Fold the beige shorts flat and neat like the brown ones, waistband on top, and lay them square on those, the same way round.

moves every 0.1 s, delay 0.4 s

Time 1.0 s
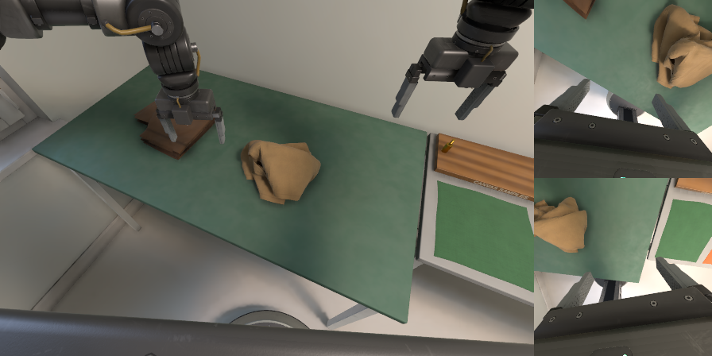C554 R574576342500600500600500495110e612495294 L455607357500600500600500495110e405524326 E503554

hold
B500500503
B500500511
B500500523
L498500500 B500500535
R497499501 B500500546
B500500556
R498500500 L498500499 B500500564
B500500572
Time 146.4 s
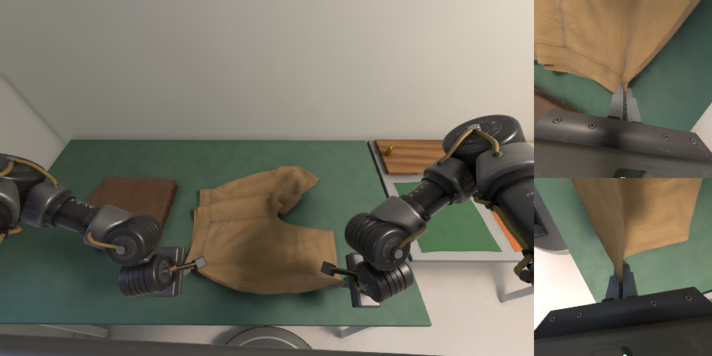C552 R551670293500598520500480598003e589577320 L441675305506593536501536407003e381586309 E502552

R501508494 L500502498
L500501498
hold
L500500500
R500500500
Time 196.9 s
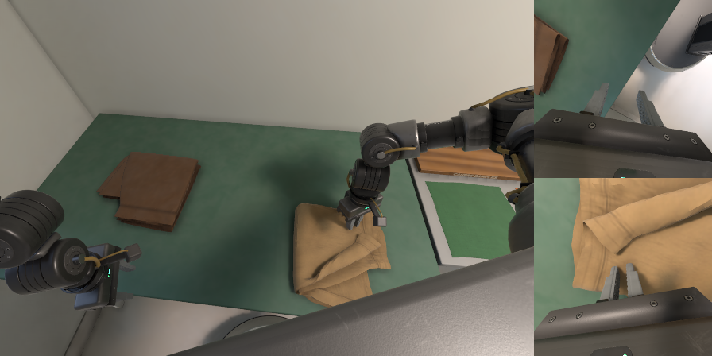C553 R562668330506599487410500457014e610568331 L419647284506599512520511403050e359552278 E486553

R508500484
R509499483500500499500
R508498482
R508498482
R508498483
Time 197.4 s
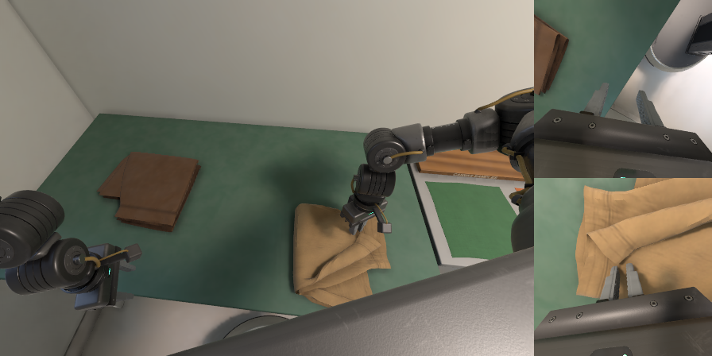C553 R564667325506599487410500457014e612567330 L419648284506599512520511403050e360552278 E486553

R508498483
R508498482
R509498482
R509498482
R508498482
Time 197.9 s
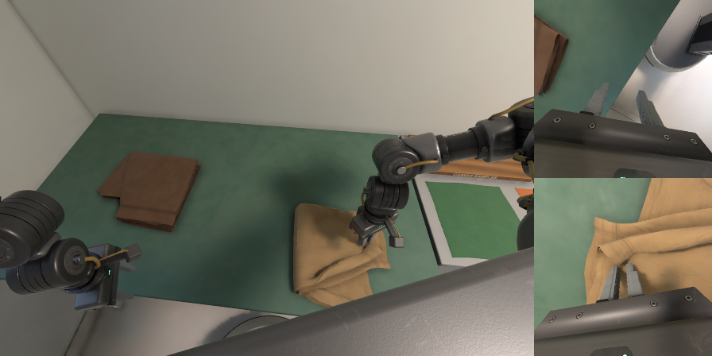C553 R569667316507599488410501457014e617568326 L419648284506599512520511403050e360552278 E486553

R508498482
R508499482
R509499482498500499500
R508499482496500499500
R508497484496500498500e501497500
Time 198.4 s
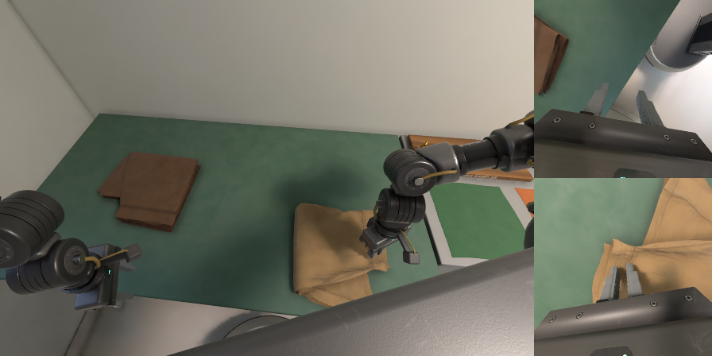C553 R573666308506599488410500457014e621568322 L419648284506599512520511403050e359552278 E486553

R507495485495500498500
R505490489496500498500
R504486491496500498500
R503485493497500498500
R503486495497500498500
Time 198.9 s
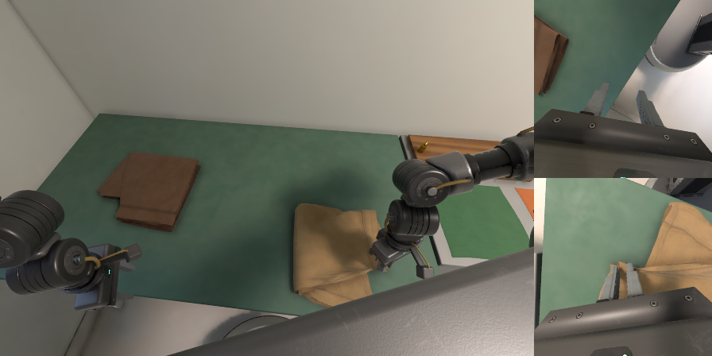C553 R577665298508598483410500457014e624568320 L419648284506599512520511403050e359552278 E486553

R502488496
R501490497498500499500
R501493497
R501495498
R500497499499500500500
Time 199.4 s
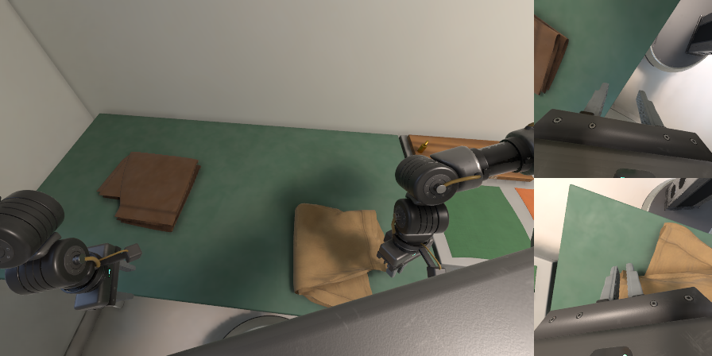C553 R579659294511597478410500457014e624565320 L419648284506599512520511403050e360552278 E486553

hold
hold
R500500500
L501500500
R499499502501501500500 L503500500500502500500
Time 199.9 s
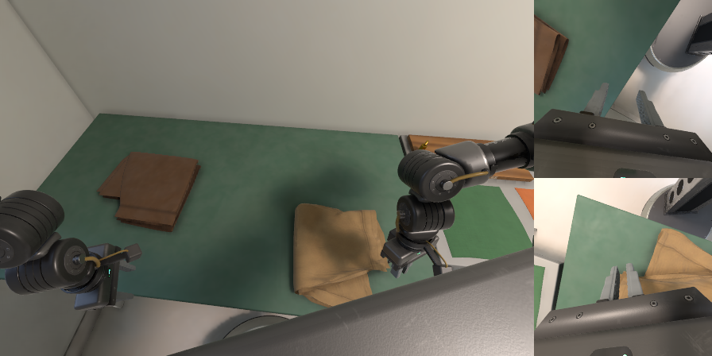C553 R580655293512596476410500457014e625563320 L419648284506599512520511403050e360552278 E486553

R497499504501501500503 L507500501500504500500
R494499507501502499500 L511500502500506500500
R492499510501503499506e489494511 L515500503500508500500
R490498513502504499500 L519500504500511500500
R488497515503504499504 L523500504500514500500
R486497517503504499500 L528500505500516500500
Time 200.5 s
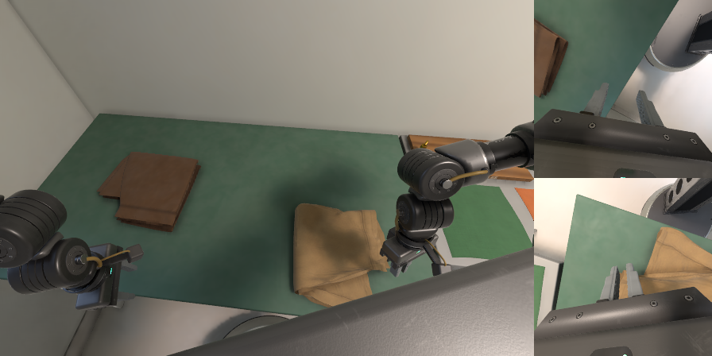C553 R579655294512596476409500458014e624563321 L420648284506599512518511402050e361553279 E486553

R484497520504505499504e483492515 L531500505501518500503
R484497521504506499500e482492514 L532500506501518500500
R483497521504506499505e483493513 L532500506500518500500
R483497521503506499500e483493512 L533499506500519500500
R483497521503506499504e484495511 L533500505500519500500
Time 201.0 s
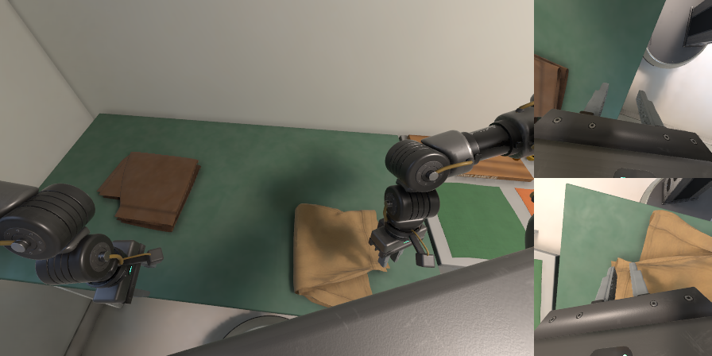C553 R573654301512597479407504464028e616560328 L433648287509599510494511401050e373554292 E486553

R483496521504506499500e482494511 L533500505501519500500
R483497520504505499504e480491512 L532500506501518500503
R483497520504505499500 L532500506500518500500
R482498519504506499504 L533500505500518499500
R481498518504506499500 L533500505500518499500
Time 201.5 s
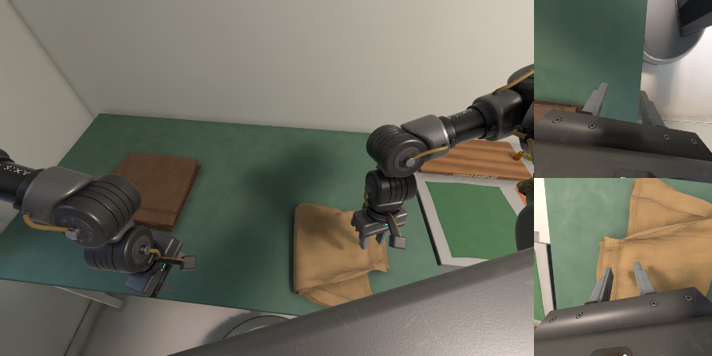C553 R564652312512598484403508475037e607556334 L449648290512599507462511408053e390555303 E486553

R480499517503505499500 L533501504501519500500e532501511
R479500516503505499500 L534502503501519500500e534499511
R479501515503505499505e474495510 L534502501501518500503
R478502514503504499500e472494510 L534503500502518500500
R477502513502504499500e475499508 L534504499503518500500
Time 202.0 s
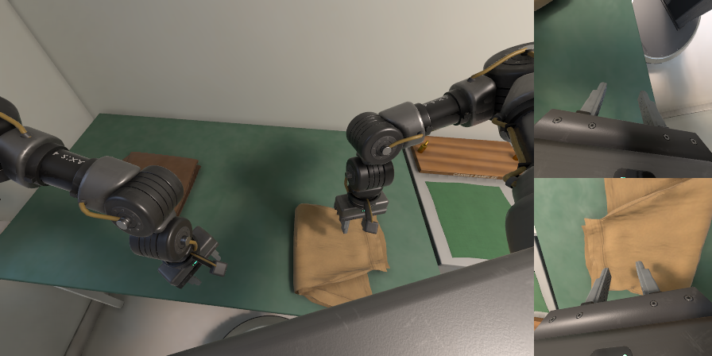C553 R555651322513599489402511485045e597554339 L466648293514599504434512426056e405556310 E486553

R477503512502504499500e475502507 L534505498503518500500
R477504512503504499505 L536505497503518500500
R477504511503504499500 L536506496503518500500
R476503511502505500500 L536506496504518499500
R475503511502505500500 L536506495504519499500
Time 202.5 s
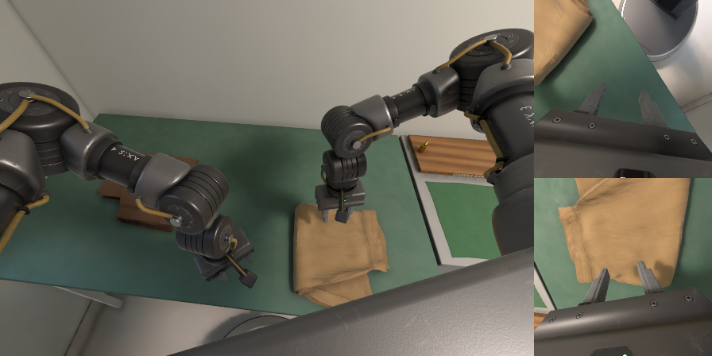C553 R545652329514599492401513493050e586553343 L482650293514599502415513448059e420557313 E486553

R476503511503504499504 L534505496503518500500
R478503510503503499500 L532505496503516500500
R481503509502503499500 L528505496503514500500e525509496
R485502508502503500500e484500501 L523504497502512500500
R487502506502503500500e485495501 L520503498502510500500
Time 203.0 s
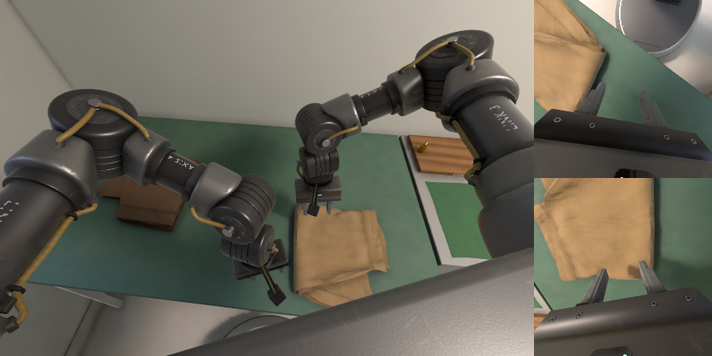C553 R531654335515599495401515502059e571555346 L502653291515599503403516483059e443561313 E486553

R490501505 L515502499502507500500e512506497
R493501503501501500503 L510502498501505500500e505510498
R496499502 L505500499
hold
hold
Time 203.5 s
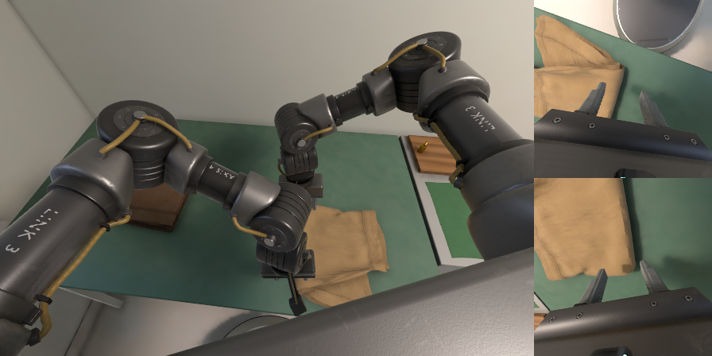C553 R523655339515599498402516508059e563555347 L514655290515599504401515504059e453563311 E486553

R500500500
hold
hold
R500503500 L500503500
R501505500 L501505501
R503509500 L502509501
